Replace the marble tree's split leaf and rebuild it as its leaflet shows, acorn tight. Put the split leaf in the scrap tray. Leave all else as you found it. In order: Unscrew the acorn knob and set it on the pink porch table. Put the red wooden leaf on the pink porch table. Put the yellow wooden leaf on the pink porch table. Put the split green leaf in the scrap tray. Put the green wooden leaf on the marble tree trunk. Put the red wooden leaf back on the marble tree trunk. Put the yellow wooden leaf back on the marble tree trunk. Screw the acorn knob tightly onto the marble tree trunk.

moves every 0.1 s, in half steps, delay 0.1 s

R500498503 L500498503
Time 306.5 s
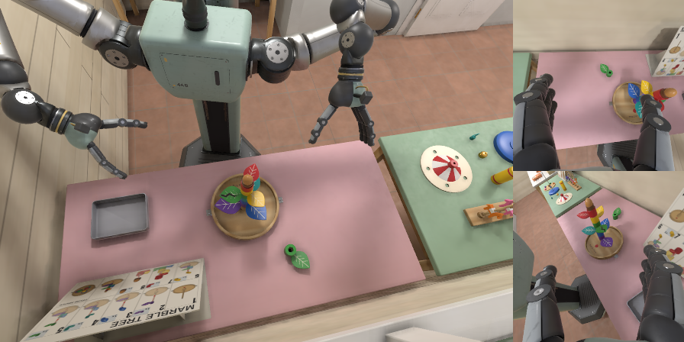C566 R428662332581557488472520406126t500425645i523574647m500574647r477574647e345594414 L568650340502573432400497493126t500576645i523426647m500426647r477426647e606633440

B498504500
B492515500
B485528500
B479539500
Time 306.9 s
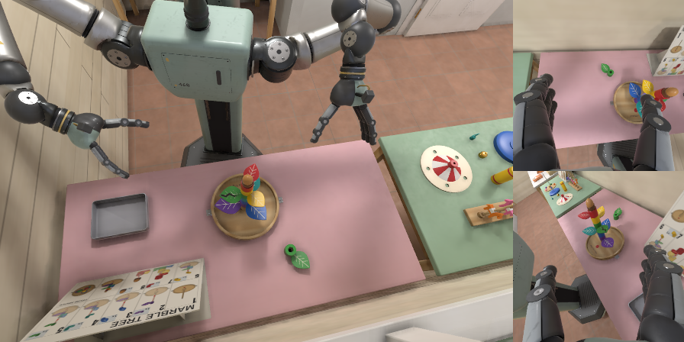C566 R431662334582557488472521406126t500425645i523574647m500574647r477574647e348594415 L570650341503573432400498493126t500576645i523426647m500426647r477426647e608633441

B474548500
B473550500
B476544500
B480537499
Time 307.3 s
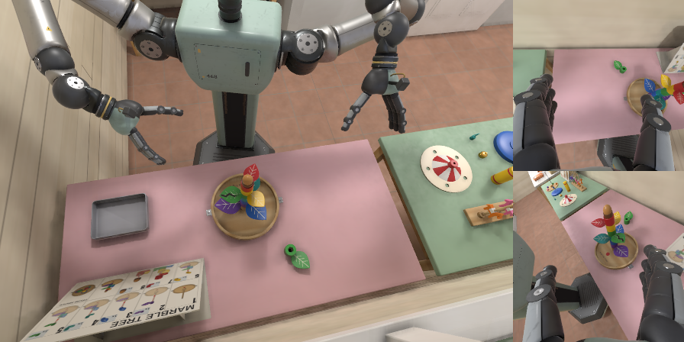C566 R457661346581558488472520406126t500425645i523574647m500574647r477574647e372594427 L597650354502573432400497493126t500576645i523426647m500426647r477426647e633633453

B487525499
B494511500
hold
hold
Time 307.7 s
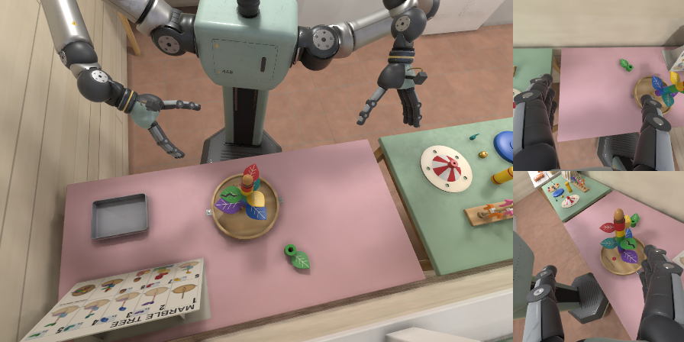C566 R463662349581557488472520406126t500425645i523574647m500574647r477574647e379594430 L603650357502573432400497493126t500576645i523426647m500426647r477426647e640632455

hold
hold
hold
hold
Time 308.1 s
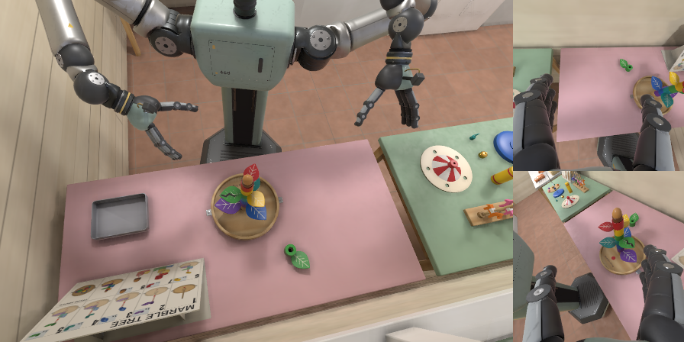C566 R462662348581557488472521406126t500425645i523574647m500574647r477574647e379594430 L602650356502573432400497493126t500576645i523426647m500426647r477426647e639633455

hold
hold
hold
hold
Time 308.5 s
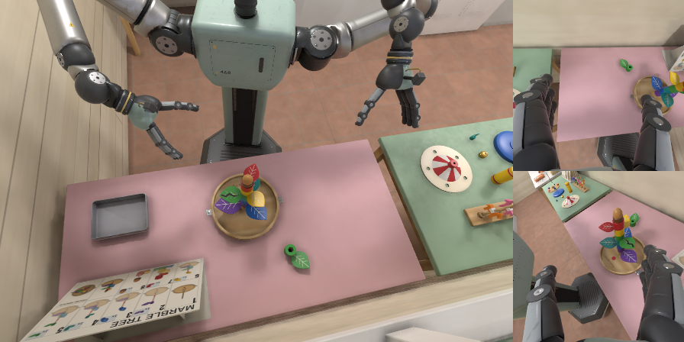C566 R462662348581557488472521406126t500425645i523574647m500574647r477574647e379594430 L602650356502573432400497493126t500576645i523426647m500426647r477426647e639633455

R500494503 L500494503
R500482503e500484500 L500484503e500484500
R500470503e500470500 L500472503e500472500
R500462503e500462500 L500460503e500462500
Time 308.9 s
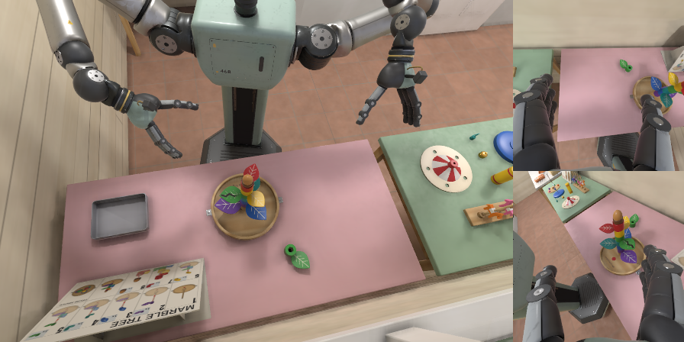C566 R462659348581557488472521406126t500425645i523574647m500574647r477574647e379593430 L602648356502573432400497493126t500576645i523426647m500426647r477426647e639631455

R500454503e500460503 L500452503e500456500
R500446503e501458504 L500446503e497450500
R500452503e500460503 L498452504e498456501
R500458503e500460500 L498458504e500460500
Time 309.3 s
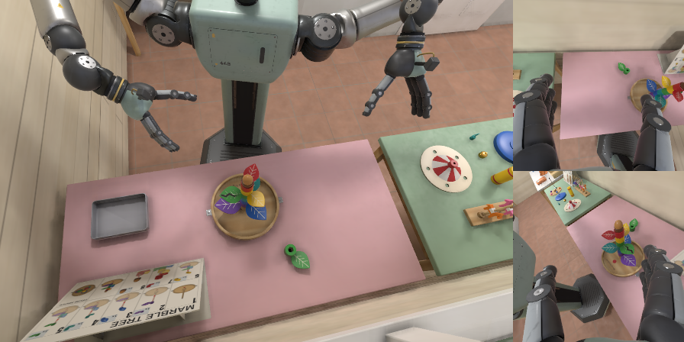C566 R462649348581557488472521406126t500425645i523574647m500574647r477574647e379584431 L602637356502573432400497493126t500576645i523426647m500426647r477426647e639621455

R500460503e500460500 L500460503e500460500
R500462503e500460500 L500460503e500462500
R500464503e499462498 L500464503e500464500
R500460503e500460500 L500460503e500462500
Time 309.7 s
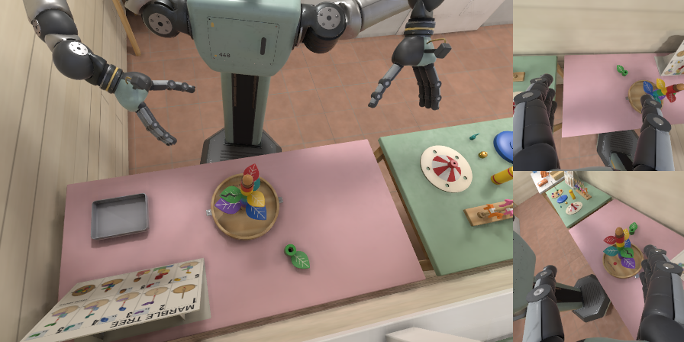C566 R462641348581557488472521406126t500425645i523574647m500574647r477574647e379576431 L602629356502573432400497493126t500576645i523426647m500426647r477426647e639613456

R498460504e500460500 L500460503e500462500
R498460504e500460500 L500458503e500460500
R500458503e499460498 L500458503e500460500
R500456503e500458500 L500456503e500458500
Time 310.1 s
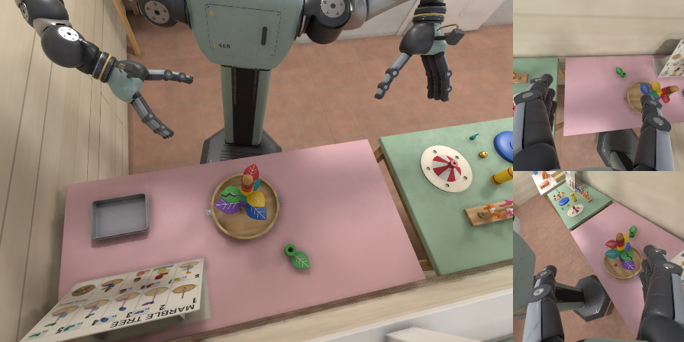C566 R462632348581557488472521406126t500425645i523574647m500574647r477574647e379567431 L602620356502573432400497493126t500576645i523426647m500426647r477426647e639604456

R500460503e500458500 L498460504e500460500
R500458503e500458500 L498458504e500458500
R500456503e500458500 L500456503e500458500
R498458501e500460500 L500458503e500460500
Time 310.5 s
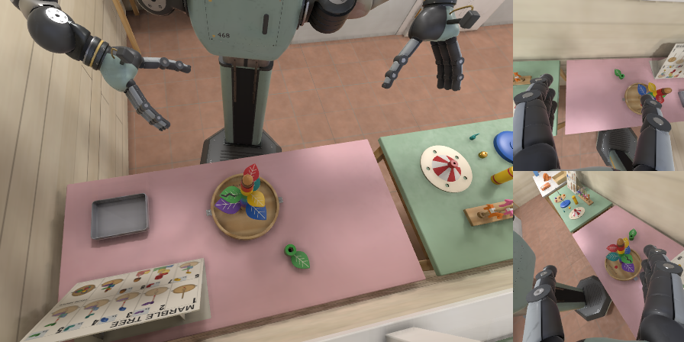C566 R462623348581557488472521406126t500425645i523574647m500574647r477574647e379558431 L602611356502573432400497493126t500576645i523426647m500426647r477426647e639595456

R500464503e500460497 L500462503e502464499
R500474503e499462493 L500474503e504472499
L500486503
hold
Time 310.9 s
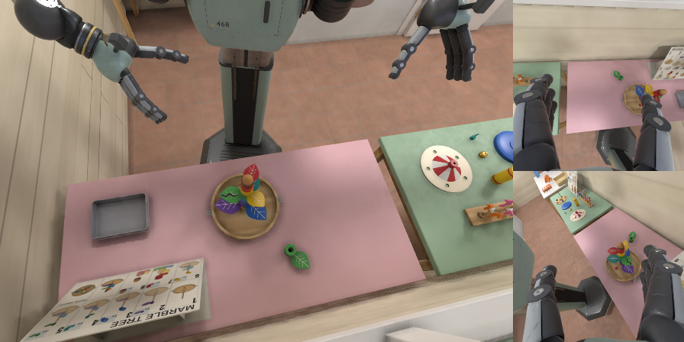C566 R462616348581557488472520406126t500425645i523574647m500574647r477574647e379549430 L602605356502573432400497493126t500576645i523426647m500426647r477426647e639587455

hold
hold
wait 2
Li500497499r500497499
Li500489495r500489495
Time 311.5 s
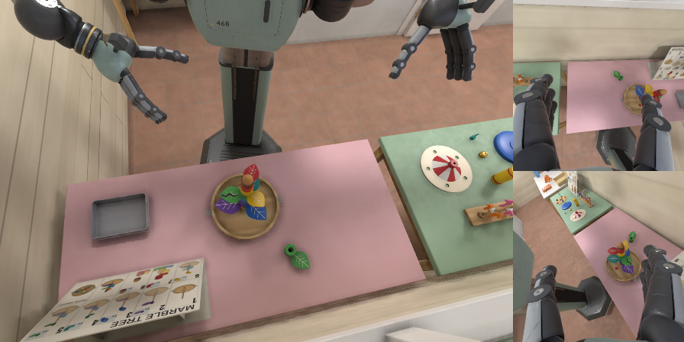C566 R462617348581557488472521406126t500425645i523574647m500574647r477574647e379549430 L602605356502573432400497493126t500576645i523426647m500426647r477426647e639587455

Li500483491r500483491
Li500482489r500482489
Li500481487r500481487
hold
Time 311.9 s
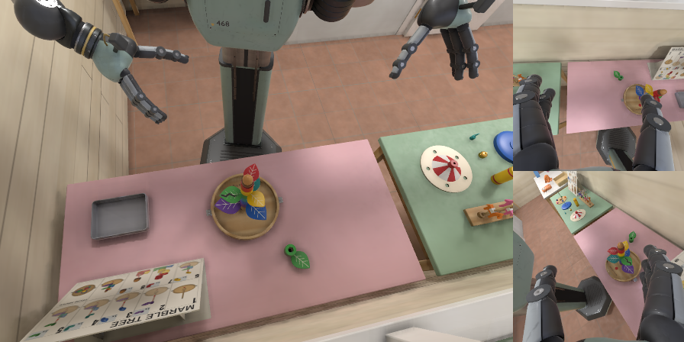C566 R462616348581557488472521406126t500425645i523574647m500574647r477574647e379549430 L602605356502573432400497493126t500576645i523411639m500426647r477411639e639587455

hold
hold
hold
Ri500503499r500503499
Ri500512495r500512495
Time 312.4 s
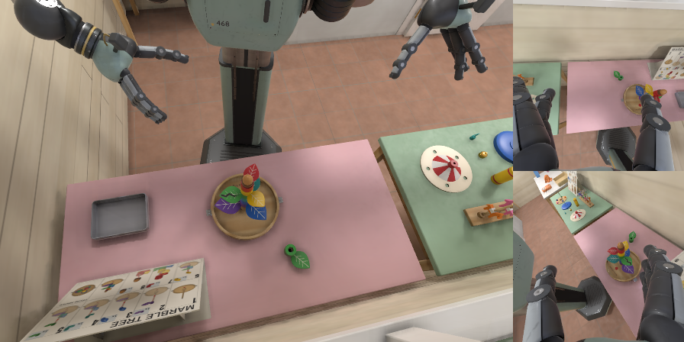C566 R462616348581557488472521406126t500425645i523574647m500574647r477574647e379549430 L602605356502573432400497493126t500576645i523398629m500426647r477398629e639587455

Ri500518491r500518491
Ri500518490r500518490
Ri500518487r500518487
hold
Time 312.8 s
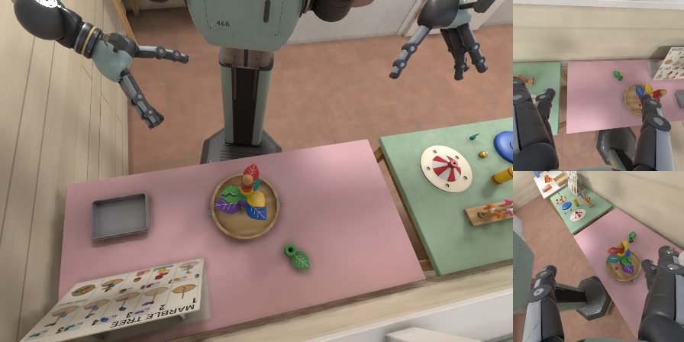C566 R462616348581557488472521406126t500425645i523593637m500574647r477593637e379549430 L602605356502573432400497493126t500576645i523398629m500426647r477398629e639587455

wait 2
Ri500504496r500504496
R497498502
R494496499500502500500
R489496496500506497500i500503498r500503498
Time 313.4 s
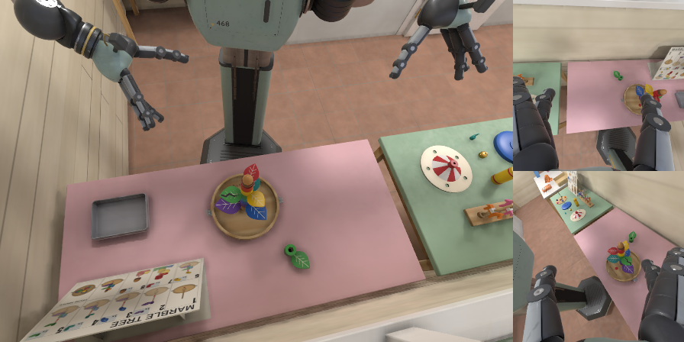C566 R462616348581557488472521406126t500424645i523599632m500574647r477599632e379549430 L602605356502573432400497493126t500576645i523398629m500426647r477398629e639587455

R481494492500512497500
R474494487499516496500i500503497r500503497
R469494484501518494500e479522522
R462494481502522493500e474530526
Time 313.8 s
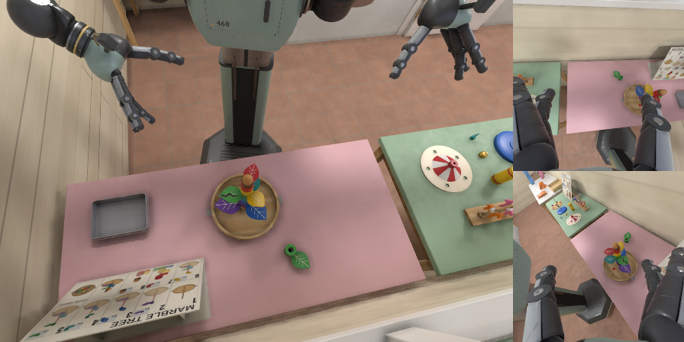C566 R458615346581555482465521409126t500424645i523602630m500574647r477602630e377550433 L602604356502573432400497493126t500576645i523398629m500426647r477398629e639587456

R456494476501526492500e475534530
R452498475503528490500e475538530
R449500474504528486500e471544528
R447502476506530485500e470550529
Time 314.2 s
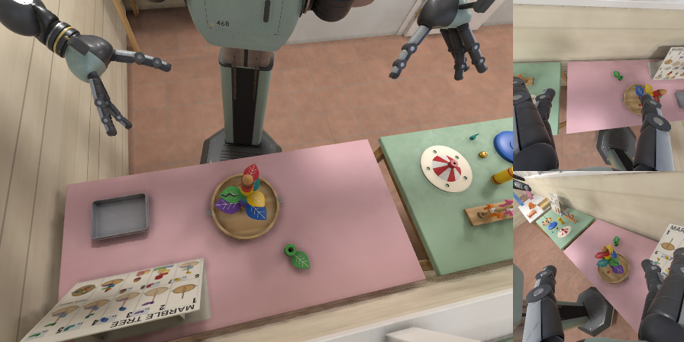C566 R449614340580550467450526417126t500424645i523603629m500574647r477603629e371558439 L602604356502573432400497493126t500576645i523398629m500426647r477398629e639587455

R446508474508532484500e468558528
R449514474509532483500e471564521
R453520473511530481500e470570516
R460526473513530482500e470574511
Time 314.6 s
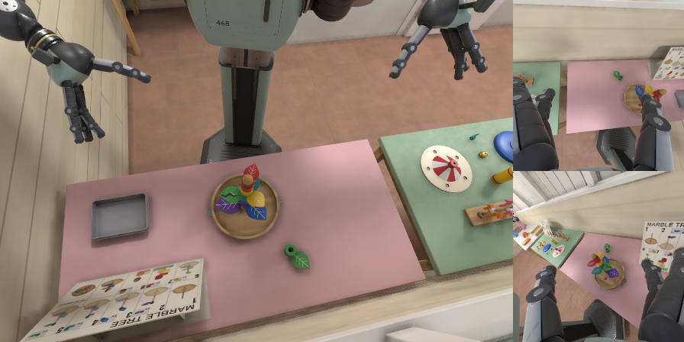C566 R437616333577542452437537432126t500424645i523603629m500574647r477603629e365570444 L602604356502573432400497493126t500576645i523398629m500426647r477398629e639587455

R469534474517528479500e474574500
R480542475517524479500e477574493
R493548475518520481500e479578481
R507550474522518483500e480578472
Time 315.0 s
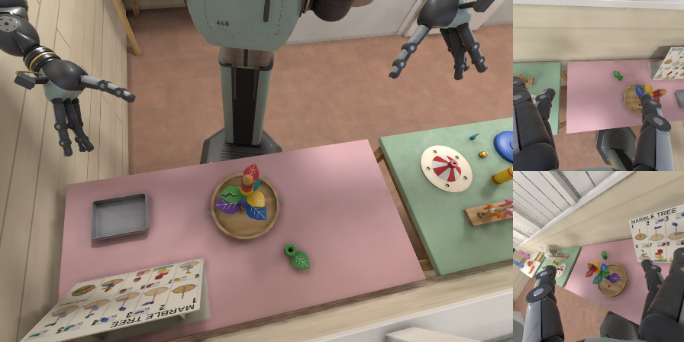C566 R430623327572537441432555451126t500424645i523603629m500574647r477603629e359587445 L602604356502573432400497493126t500576645i523398629m500426647r477398629e639587455

R520554474523516484500e486574460
R531556475524512488500e490566449
R544558478524508491500e495558440
R555558482525504496500e500552433 L501500502
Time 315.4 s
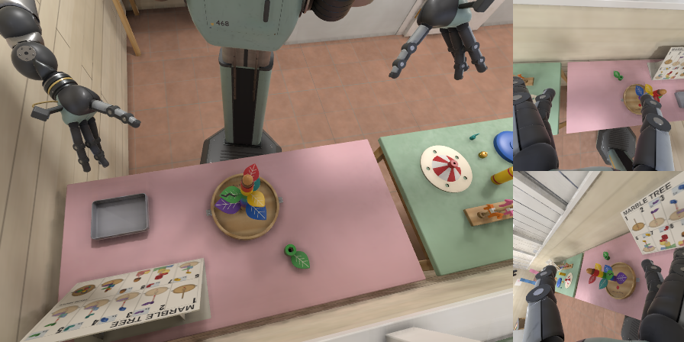C566 R433635321570538440436570469126t500424645i523603629m500574647r477603629e355603436 L602604356502573432400497493126t500576645i523398629m500426647r477398629e639587455

R562558484524502501500e504542425 Le500500500
R562552489522500505500e508528420
R566552493522498511500e512514416
R564554497521498517500e519506411
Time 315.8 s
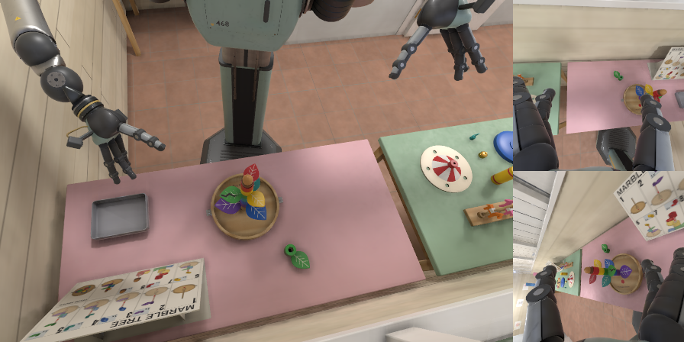C566 R447650316569549447436575485126t500424645i523603629m500574647r477603629e357613416 L602605356502573432400497493126t500576645i523398629m500426647r477398629e639587455

R554548498516498520500e523496413
R544546501514496524500e525484419
R532540502511498527500e527476425
R521536501509498531500e530468428
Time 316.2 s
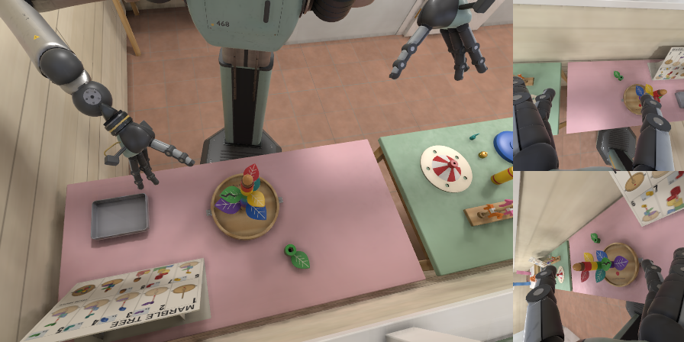C566 R458661315561565456425565492126t500424645i523603629m500574647r477603629e362610399 L602605356502573432400497493126t500576645i523398629m500426647r477398629e640587455

R510532500506498533500e532462434
R498528497505500535500e535454439
R488522494502502534500e534452447
R480514491499502534500e535450454
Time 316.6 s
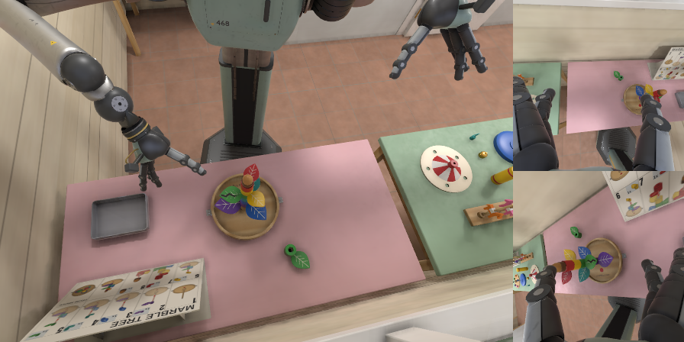C566 R460668315546579459413548494126t500424645i523603629m500574647r477603629e367603388 L602605356502573432400497493126t500576645i523398629m500426647r477398629e640587455

R473508491496504534500e536446461
R467502491495504532500e533450468
R466496489494504528500e531454475
R464494487494504528500e528460478
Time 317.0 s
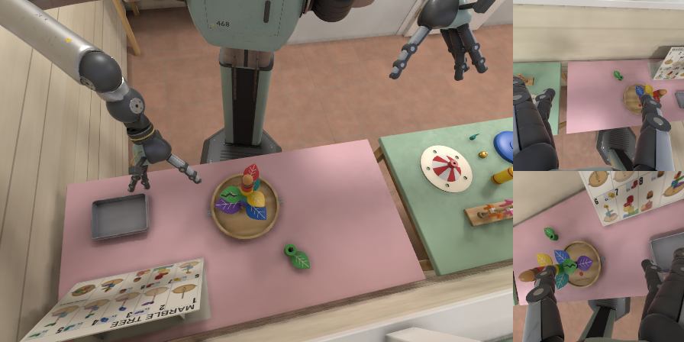C566 R454670312525587457403526496126t500424645i523603629m500574647r477603629e374593380 L602605356502573432400497493126t500576645i523398629m500426647r477398629e640587455

R467492488494504525500e528462480
R470490488493504521500e524464486
R473488491494502518500e519470492
R477488493496502514500e515478493
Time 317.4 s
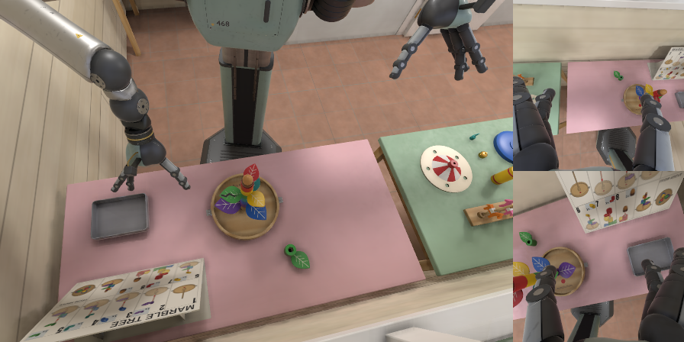C566 R447669309508588452400508498126t500424645i523603629m500574647r477603629e380584377 L602605356502573432400497493126t500576645i523398629m500426647r477398629e640587455

R482492497497502510500e513482494
Re509490495
R496498501500500503500
hold
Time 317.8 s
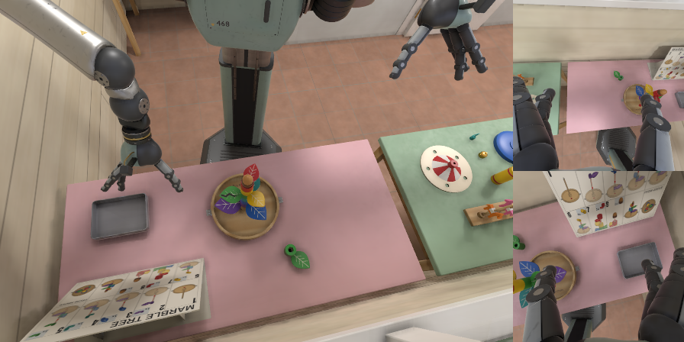C566 R443668308501587450400501499126t500424645i523603629m500574647r477603629e382580376 L602605356502573432400497493126t500576645i523398629m500426647r477398629e640587455

hold
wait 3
R498496504
hold
hold
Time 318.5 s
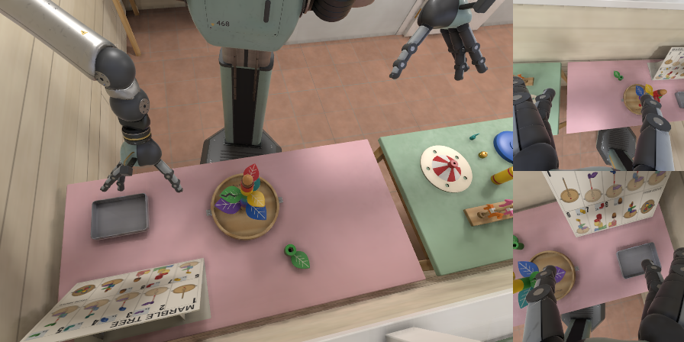C566 R443667308500587450400500499126t500424645i523603629m500574647r477603629e382580376 L602605356502573432400497493126t500576645i523398629m500426647r477398629e640587455

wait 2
L497500502
L497504500501500504500
L495510497501500507500
L492514493500500510500
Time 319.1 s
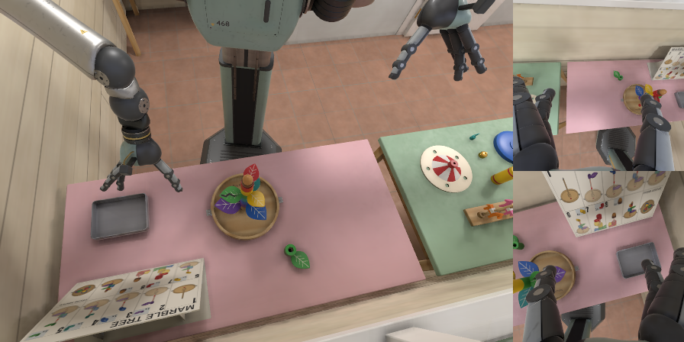C566 R443667308500587450400500499126t500424645i523603629m500574647r477603629e382580376 L602605356502574432400496493126t500576645i523398629m500426647r477398629e640588455

L490518490503502513500e512522480
L487524487504502515500e515526470
L482526484504502515500e516528462
L477530480505502516500e517530461
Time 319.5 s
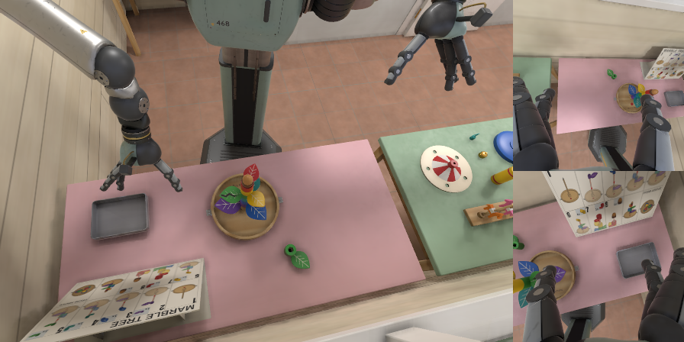C566 R443667308500587450400500499126t500424645i523603629m500574647r477603629e382580376 L600609353494575434401487494126t500576645i523398629m500426647r477398629e642593451

L473532478507504518500e515530458
L465532479507506518500e511530450
L460534478508506517500e512530442
L456534476510506515500e509524434
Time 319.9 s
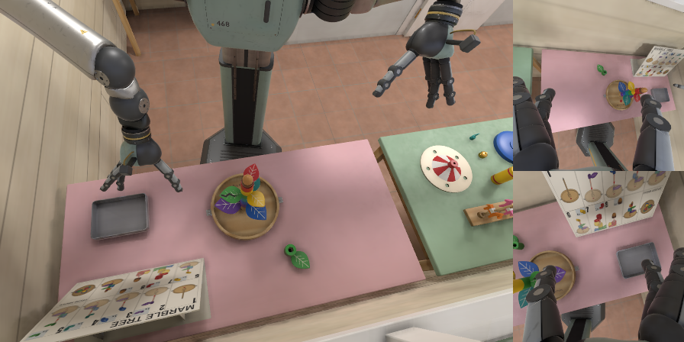C566 R443667308500587450400500499126t500424645i523603629m500574647r477603629e382580376 L593617348482576438403474496126t500576645i523398629m500426647r477398629e645599442

L449534474511508514500e507518428
L444534475512508511500e504512428
L444532478513508507500e503502426
L442532482514508504500e498496427
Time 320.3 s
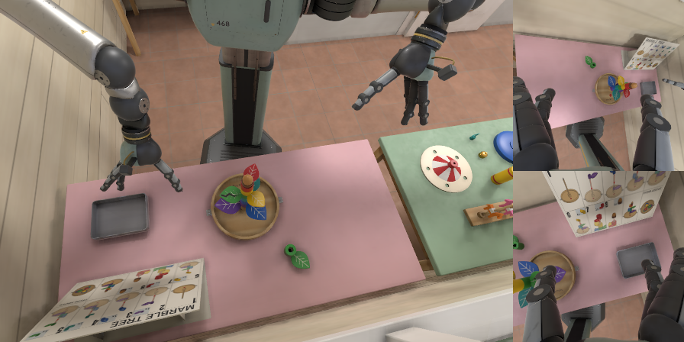C566 R443667308500587450400500499126t500424645i523603629m500574647r477603629e382580376 L583624342471579446406465499126t500576645i523398629m500426647r477398629e647604428

R498498504 L445530485513508500500e493492427
L447532488513508497500e488486428
L454530491512506493500e488478433
L461528493511504491500e485468443
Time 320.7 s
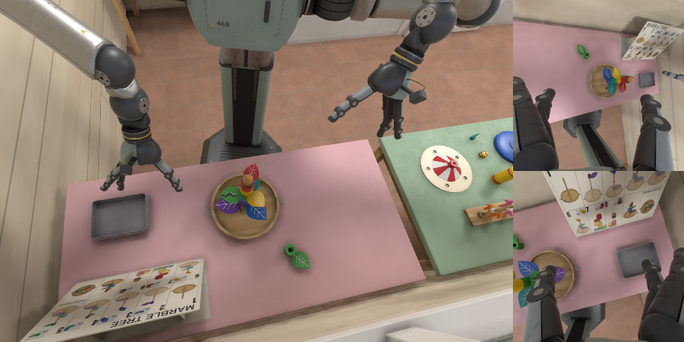C566 R443667308500587450400500499126t500424645i523603629m500574647r477603629e382580376 L571632339468584456407464500126t500576645i523398629m500426647r477398629e646602412

L469526494511502488500e481462444
L478526495512500486500e480454449
L488524497510498484500e479452458
L496520498506496482500e478450466
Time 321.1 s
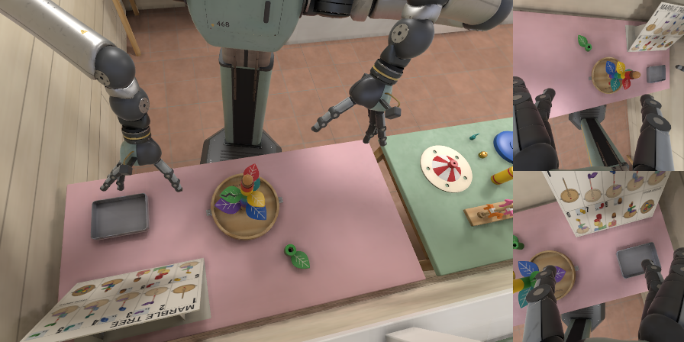C566 R443667308500587450400500499126t500424645i523603629m500574647r477603629e382580376 L565638337474590464404472499126t500576645i523398629m500426647r477398629e642594400

L503520500506494482500e476452470
L509516498505494483500e478458476
L514512499503494485500e478460482
L517508499503494485500e480460488
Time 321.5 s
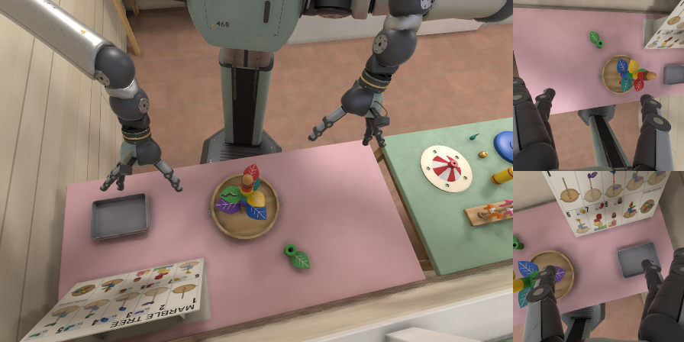C566 R443667308500587450400500499126t500424645i523603629m500574647r477603629e382580376 L566643336488594468401485494126t500576645i523398629m500426647r477398629e638584395

L517506499502492486500e481462489
L516502500500492487500e483468491
L516500500501494489500e487472493
L512500503501496492500e489480496
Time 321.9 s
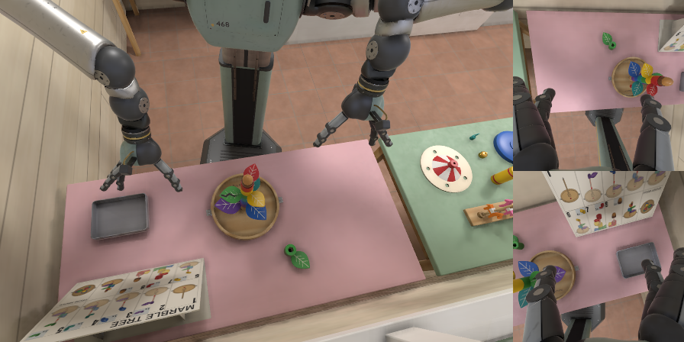C566 R443667308500587450400500499126t500424645i523603629m500574647r477603629e382580376 L570645335499595469401496489126t500576645i523398629m500426647r477398629e634576393

L508500501e493486498
L504500502
hold
hold
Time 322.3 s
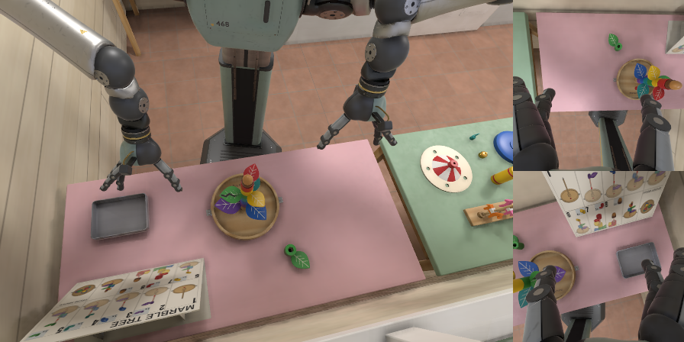C566 R443667308500587450400500499126t500424645i523603629m500574647r477603629e382580376 L572645335503595469401499487126t500576645i523398629m500426647r477398629e633573393

hold
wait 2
L499496506
hold
hold
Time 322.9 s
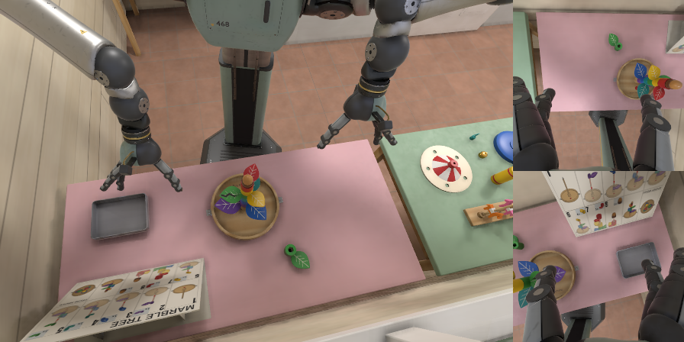C566 R443667308500587450400500499126t500424645i523603629m500574647r477603629e382580376 L572645335503595469401499487126t500576645i523398629m500426647r477398629e633573393

hold
L484504500t500497500m500503500e484480490
L469508496500504497500t500494500m500506500e471464480
L446514490505516493500t500491500m500509500e452456456
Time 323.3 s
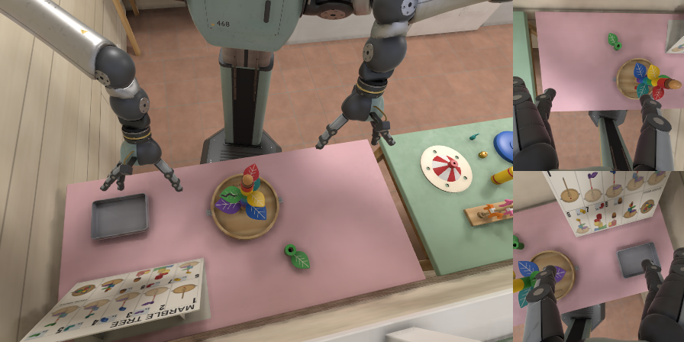C566 R443667308500587450400500499126t500424645i523603629m500574647r477603629e382580376 L570646335504595470401500487126t500574645i523398629m500428647r477398629e632572393

L424520484511526494500t500490500m500510500e435458434
L404526479514538492500t500490500m500511500e418460420
L397526477514544492500t500492500m500511500e408468417
L397524477515546493500t500494500m500511500e405480422
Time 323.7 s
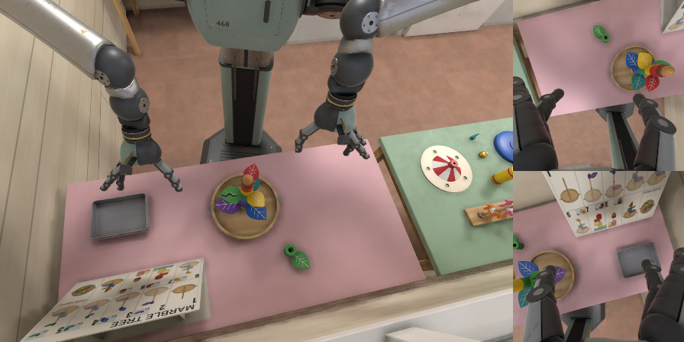C566 R443667308500587450400500499126t500424645i523603629m500574647r477603629e382580376 L554651331504597477401506510104t500562646i523398629m500441647r477398629e618562380

L397524480516548495500t500494500m500504500
L398524481516548495500t500494499m500504500
L399526479515548496500t500496500m500501500
L399532476514548499500t500497501i500501501m500514500r500501501
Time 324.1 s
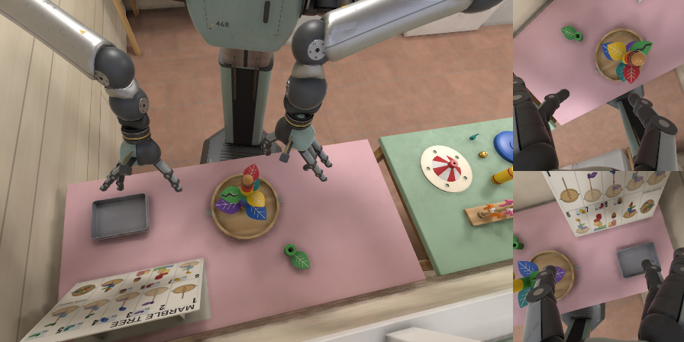C566 R443667308500587450400500499126t500424645i523603629m500574647r477603629e382580376 L528658326503599490414507550089t500555645i523398629m500449647r477398629e591560360

L404536479514546502500t500502500i500500499m500501500r500500499
L417546482513540500500t500499499
L436552487508530501500t500497499i500499499m500501500r500499499
L464544493504516502500m500498499
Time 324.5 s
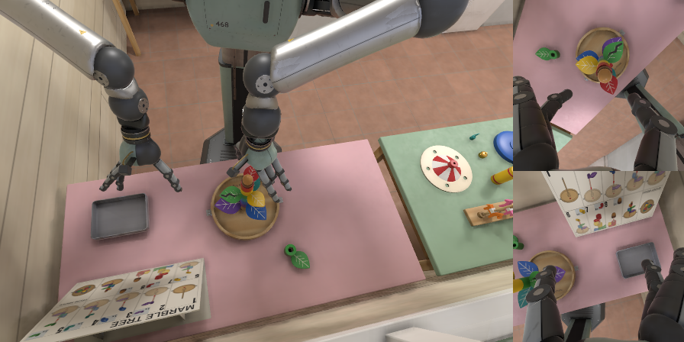C566 R443668308500587450400500499126t500424645i523603629m500574647r477603629e382580376 L511666322502600499430502572086t500555645i523400632m500451647r477400632e575564353

L490532500i500497498m500498500r500497498
L502516503i500497497m500497500r500497497
Li500498498r500498498
hold
